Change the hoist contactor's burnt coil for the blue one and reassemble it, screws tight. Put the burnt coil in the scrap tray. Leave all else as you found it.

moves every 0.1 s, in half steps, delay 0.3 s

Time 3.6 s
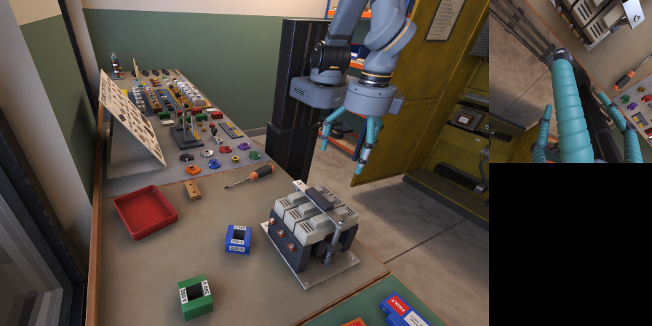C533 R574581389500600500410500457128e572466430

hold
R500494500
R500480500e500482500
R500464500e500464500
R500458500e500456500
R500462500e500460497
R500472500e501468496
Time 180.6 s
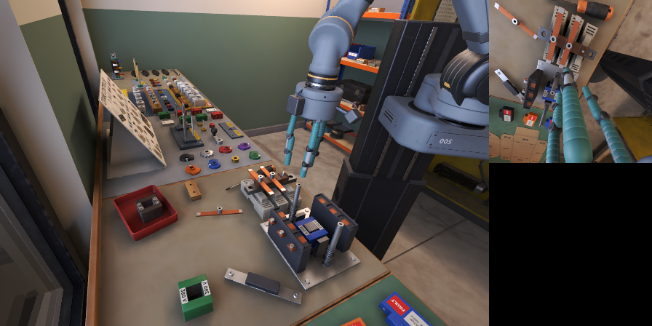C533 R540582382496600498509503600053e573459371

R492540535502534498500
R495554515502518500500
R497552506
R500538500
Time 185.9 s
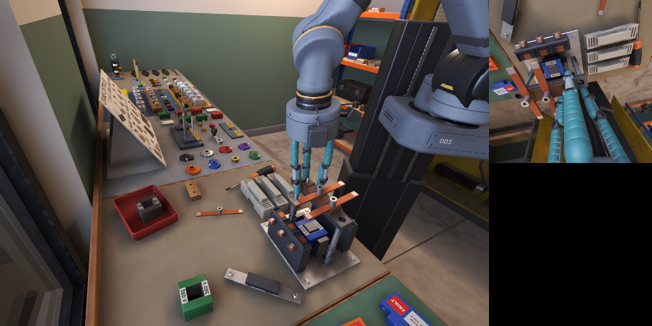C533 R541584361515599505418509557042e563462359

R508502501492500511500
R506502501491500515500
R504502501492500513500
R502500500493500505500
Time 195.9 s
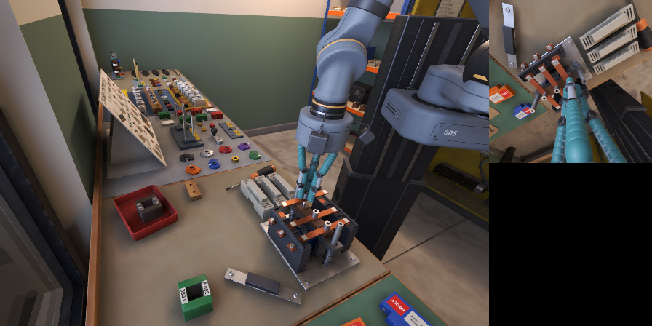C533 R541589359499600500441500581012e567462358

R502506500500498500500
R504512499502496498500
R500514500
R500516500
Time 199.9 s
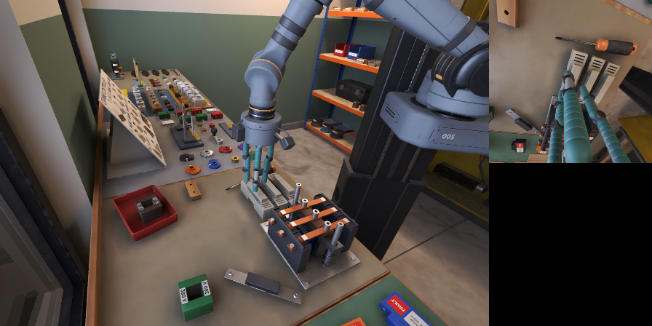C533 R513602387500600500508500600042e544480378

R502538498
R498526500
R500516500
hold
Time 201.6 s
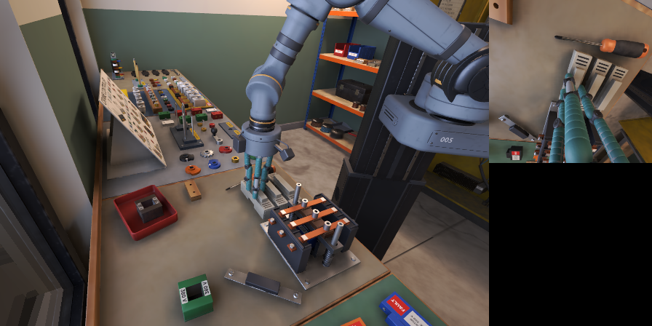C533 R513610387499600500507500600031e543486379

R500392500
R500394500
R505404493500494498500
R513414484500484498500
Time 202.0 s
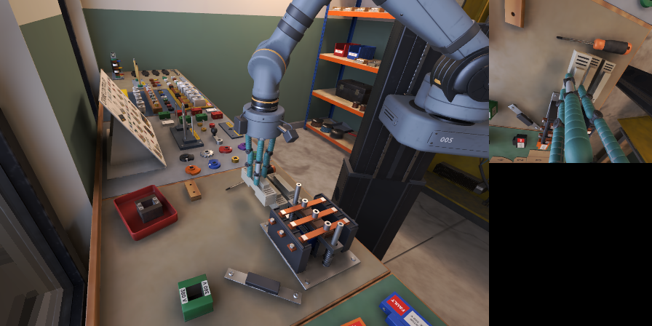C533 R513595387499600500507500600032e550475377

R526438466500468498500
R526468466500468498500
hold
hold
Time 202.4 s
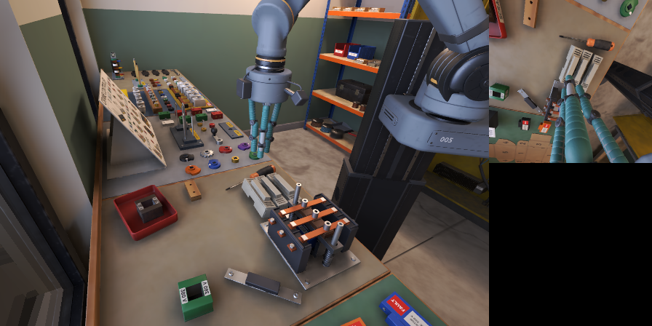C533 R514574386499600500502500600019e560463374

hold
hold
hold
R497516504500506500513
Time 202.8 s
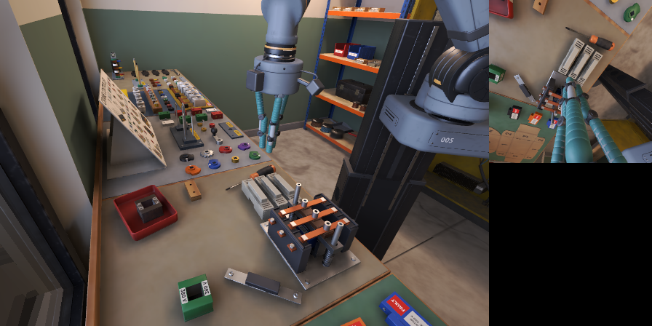C533 R518570381499600500488500599014e564460371

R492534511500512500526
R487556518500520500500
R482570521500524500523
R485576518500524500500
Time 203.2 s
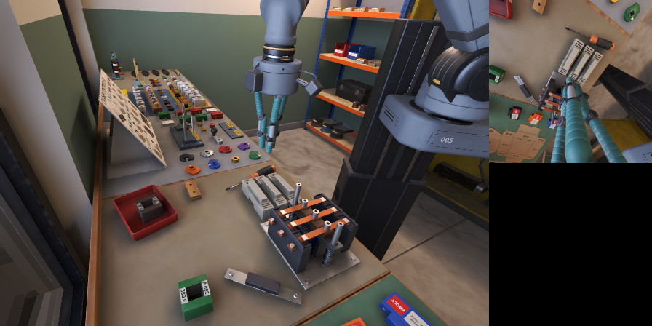C533 R517571381499600500489500599015e563461371

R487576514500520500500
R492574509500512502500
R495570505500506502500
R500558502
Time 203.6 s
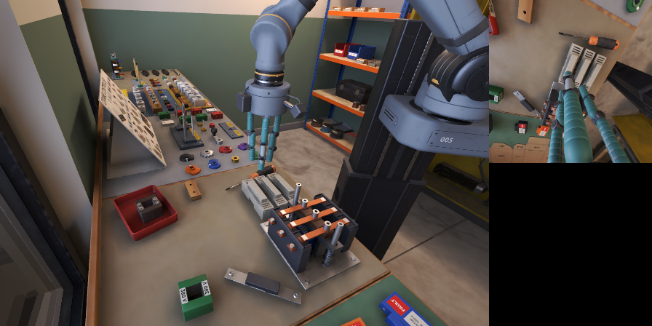C533 R514585385500600500505500600043e554469375

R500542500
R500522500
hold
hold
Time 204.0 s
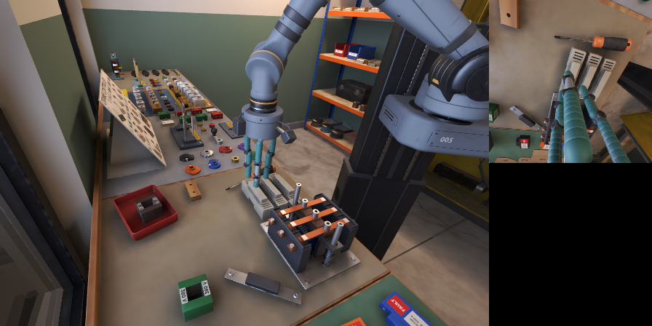C533 R513599387501600500511500599043e546478378

hold
R500518500
R498536502500498500500
R498538502
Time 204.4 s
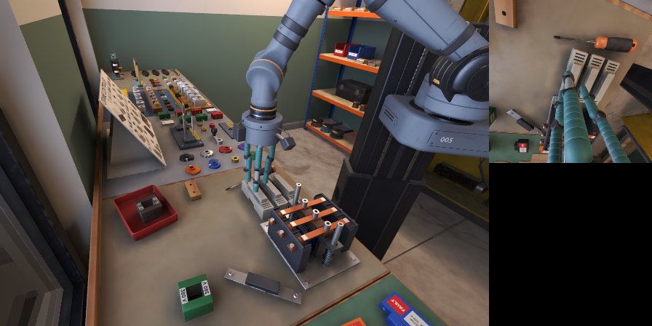C533 R513602387500600500511500599043e545480378

R498528500
R500514500
hold
hold
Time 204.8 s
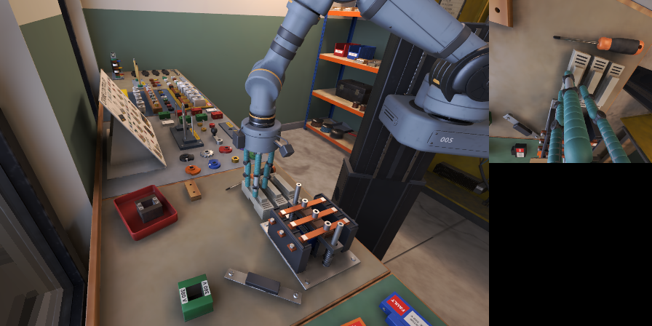C533 R513608387500600500510500599043e543484379

R500500500500500500472
hold
hold
hold
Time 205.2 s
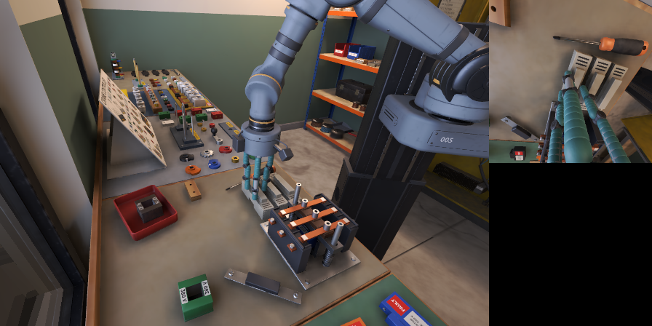C533 R513610387500600500511500599043e542485379

hold
hold
hold
hold
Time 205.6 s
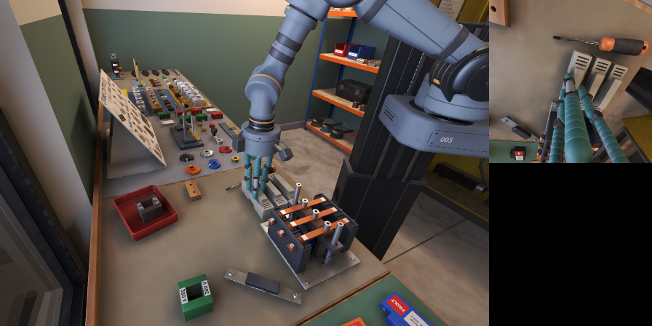C533 R513610387500600500511500599031e542485379

R500478500
R500452500
R502420500
R502400500
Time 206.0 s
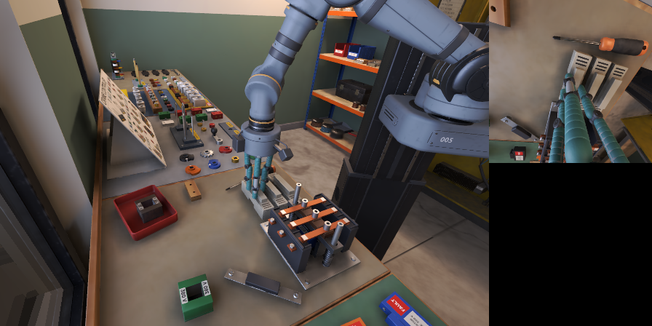C533 R513610387500600500511500599031e542485379

R500392500
R500392498
R505400493500494498500
R513412484500484500500
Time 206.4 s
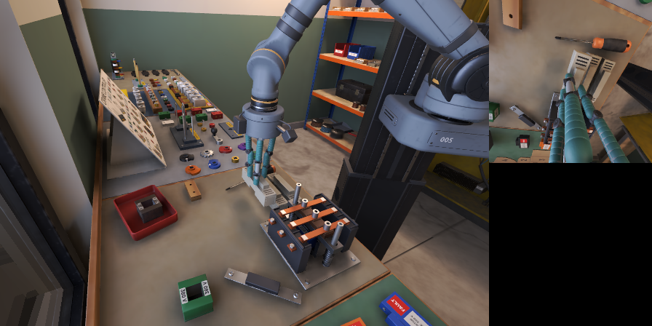C533 R513595387499600500510500599031e549475377

R526438468502468500500
R539462450502452498500
R550486431504436499500
R558502421504426499500
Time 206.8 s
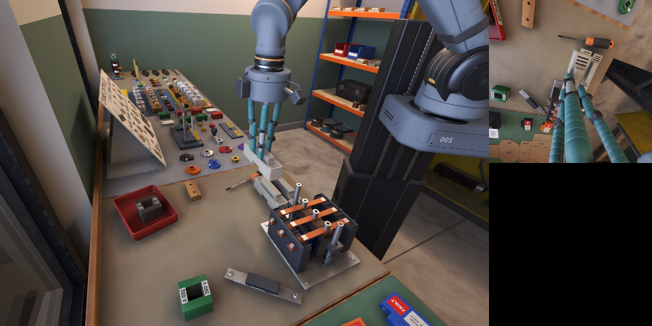C533 R514573386499600500505500600031e559463374

R565510414504420499500
R567510414504420499500
R567510414504418499500
R565512416505420497500
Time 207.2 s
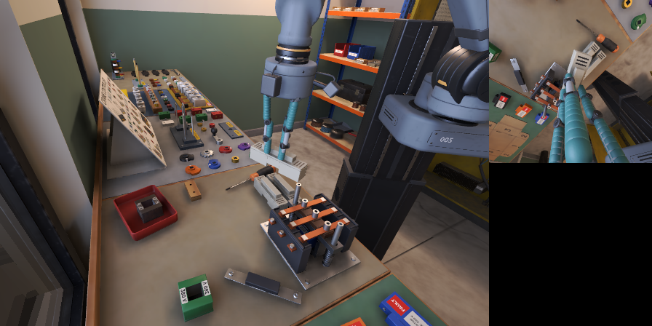C533 R523569374499600502468498595031e570457365

R565512416505420497500
R562510419505422497500
R549510437503440496500
R533510459503462496500
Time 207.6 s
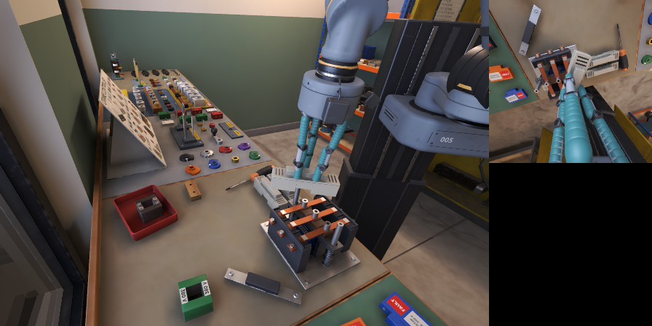C533 R539572354497600505416495554031e581455354

R515508480500480498500
hold
hold
hold
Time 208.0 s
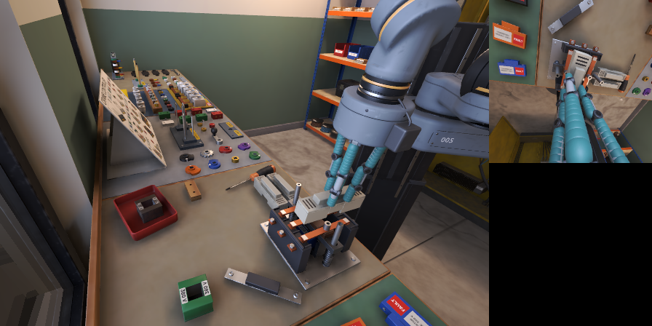C533 R550574340496600506401496511031e587454347

R498510500500502500500
R500524500500502498500
R500534500
R500538500
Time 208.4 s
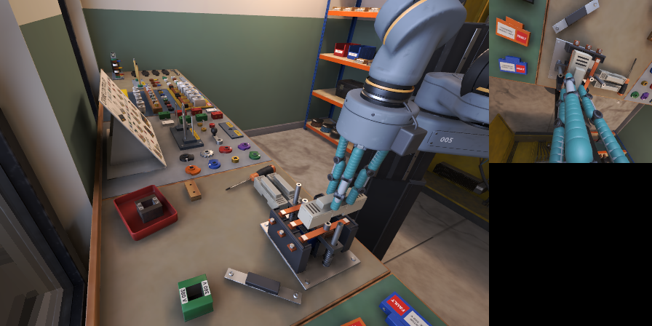C533 R550574340496600506400496508031e587454347

R500538500
R500532500
R500524500
R502518498
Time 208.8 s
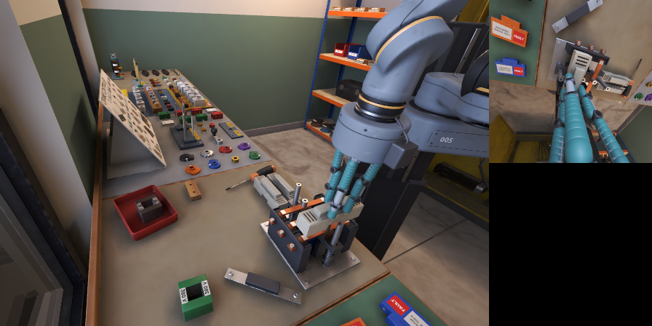C533 R550581340497600506400497509031e582457345

R503510494
R505504495498500500500
R502502498492502497500
R499504504487502494500
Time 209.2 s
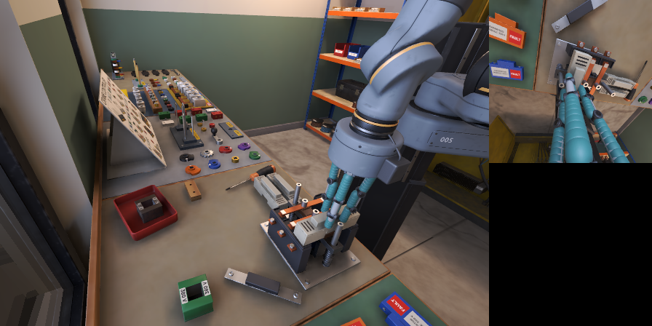C533 R550587339497600506400497509031e578461343

R497504504489502494500
hold
hold
hold
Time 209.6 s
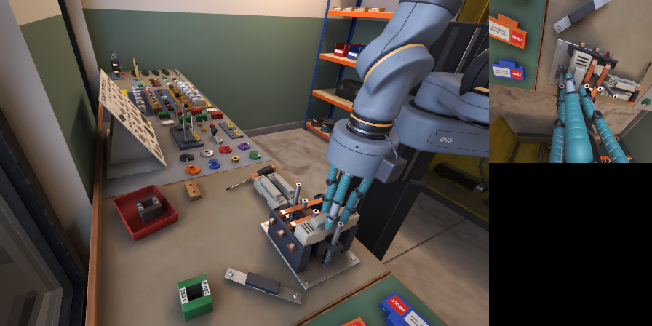C533 R550588340499600502400499509031e575461345

R502504498500500500511
hold
hold
R500500500
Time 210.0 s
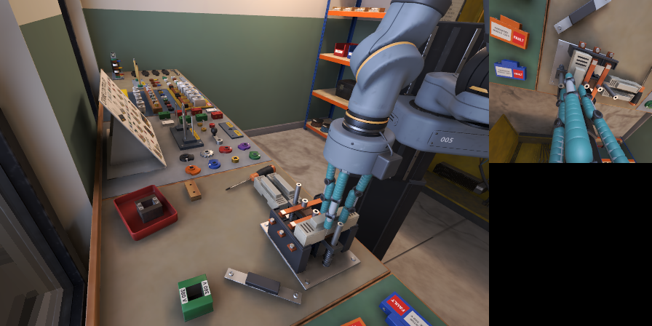C533 R550588340500600500400500509031e574461346

hold
hold
R500488500
R500468500
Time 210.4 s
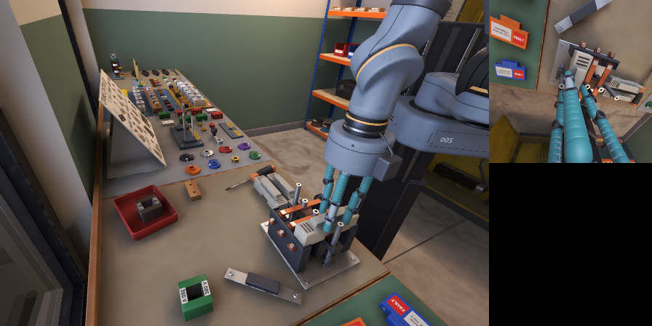C533 R550588340500600500400500509042e574461346

R497450508500506500500
R491440519500516500500
R481452539500534500500
R469478562500552498500
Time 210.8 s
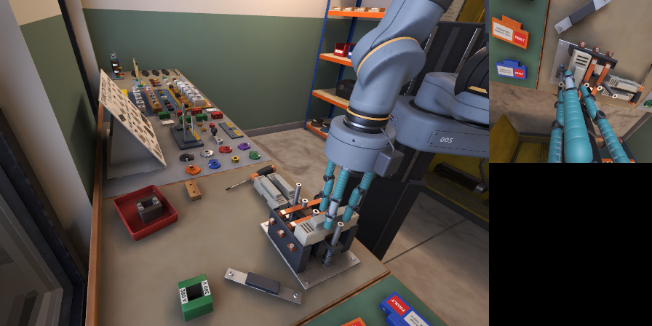C533 R550585340500600500400500509042e576459347

R460500579500568498500
R455512588500574500500
R454518592500578500500
R454518592500578500500
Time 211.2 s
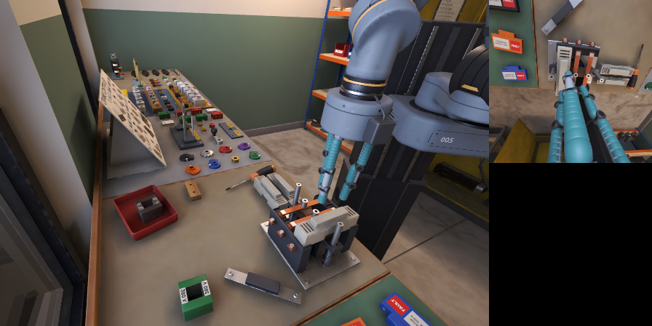C533 R546576348500600500405500532042e581454353

R456518592502578500500
R456518592502578500500
R457520586502574500500
R460524579502568502500
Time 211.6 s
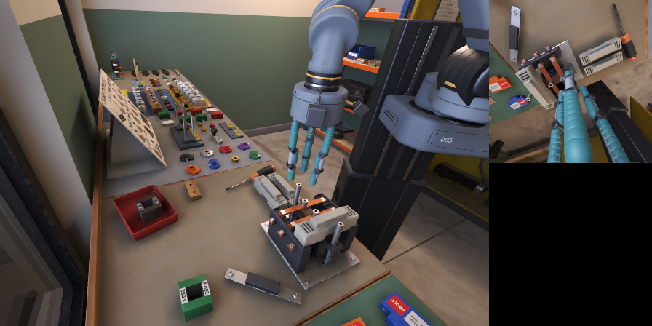C533 R536579367500600499438501578042e571457364

R469534564502556502500
R478544545500540502500
R485556526500524502500
R494564513502510500500
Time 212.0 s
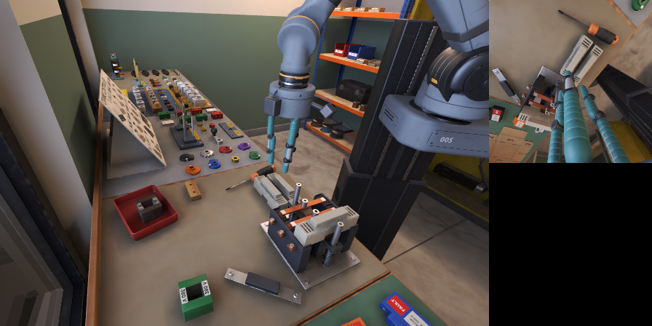C533 R527583385501600500488500599042e561462375

R497562504502502500500
R500550498
R500530498
R500512500
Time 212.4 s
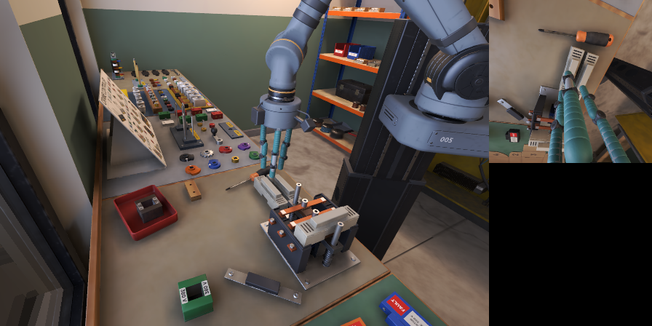C533 R524595392501600500509500600042e552471382

hold
hold
R498518500
R498536502500500502500
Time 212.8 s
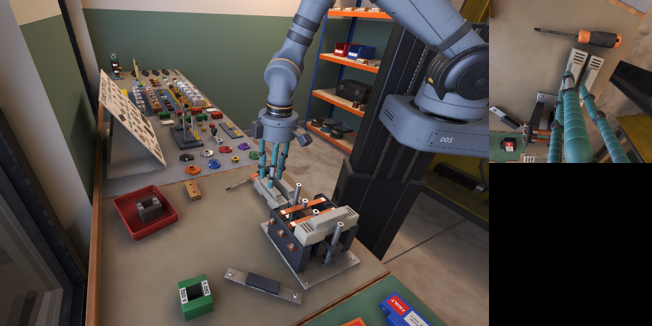C533 R524602392500600500509500600042e548476383

R498536502
R500526500
R500514500
hold
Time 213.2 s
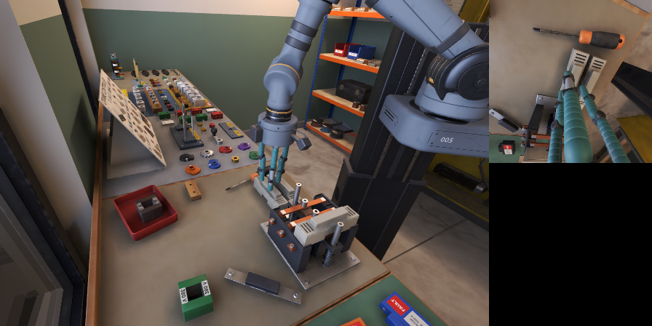C533 R524606392500600500509500600042e546479384

hold
R500500500500500500472
hold
hold
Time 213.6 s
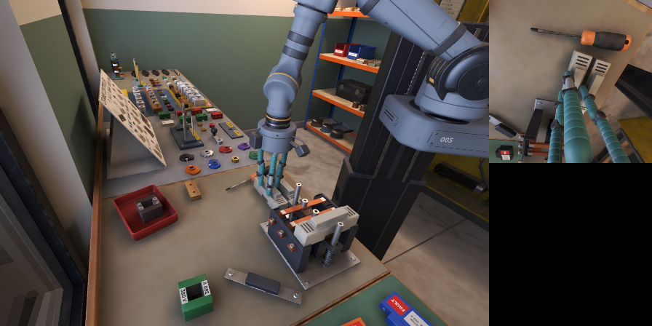C533 R523610392499600500509500600042e545481384

hold
hold
hold
hold
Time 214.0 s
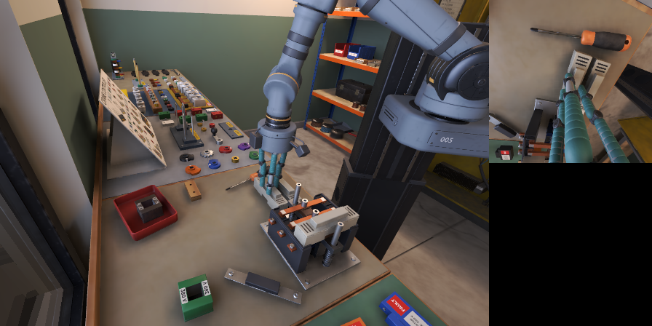C533 R523610392499600500509500600032e545481384

hold
R500478500
R500454500
R500426500
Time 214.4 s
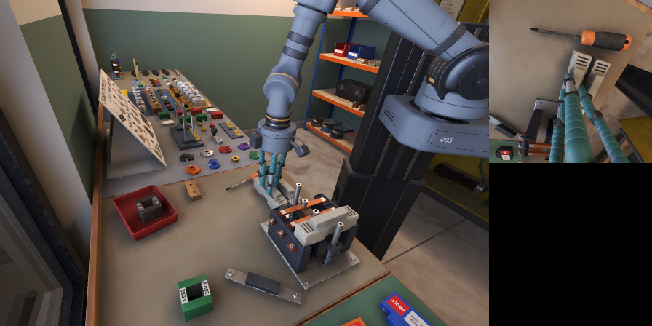C533 R523610392500600500509500600031e545481384

R502408500
R502398500
R500398500
R501404496500496498500
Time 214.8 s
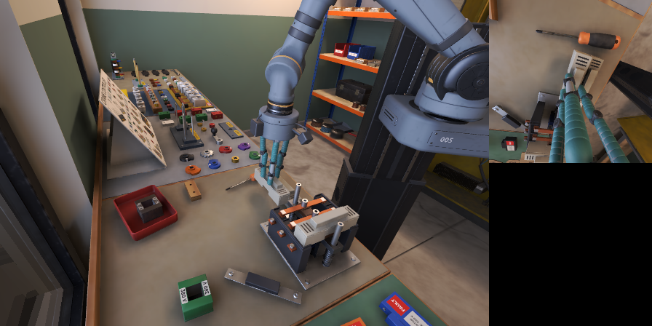C533 R523598392499600500509500600031e549475383

R504412490500488498500
R512432476500474498500
R521454461502458500500
R530478442504440501500
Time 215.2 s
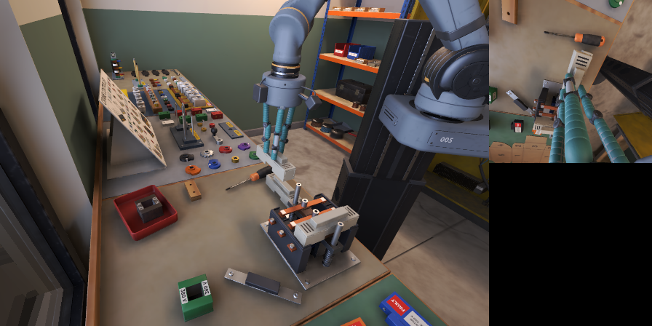C533 R524577391499600500506500600031e561461379

R536496429504428499500
R538506421504422499500
R540510418502418498500
R542510418503416496500
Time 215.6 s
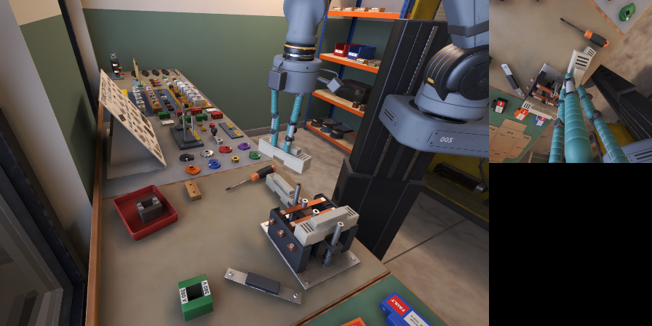C533 R529569382499600502471498596031e571455372

R542510418505416497500
R540512418504416499500
R540512421503420496500
R530512440503438496500
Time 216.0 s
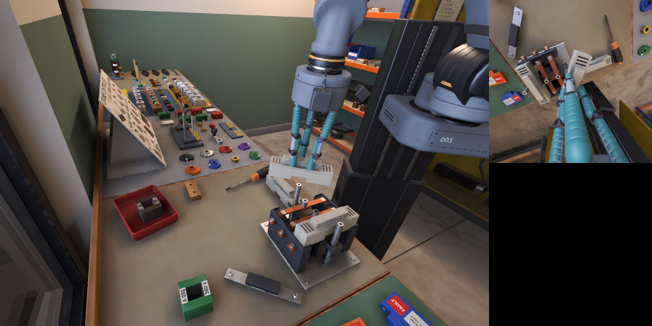C533 R538571365498600504421496561031e577454362

R521510461500460498500
R509506481500480500500
hold
hold
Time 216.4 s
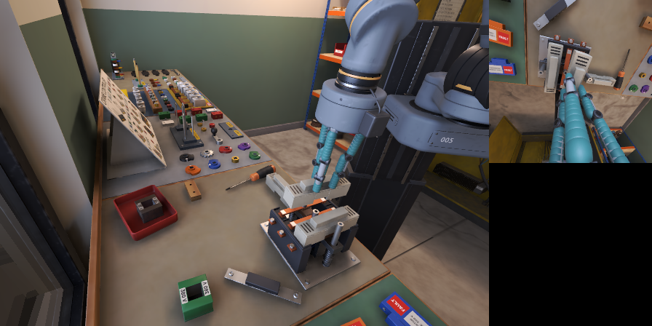C533 R545574350497600506401497513031e582453353

hold
R500512500
R502526500
R502536500
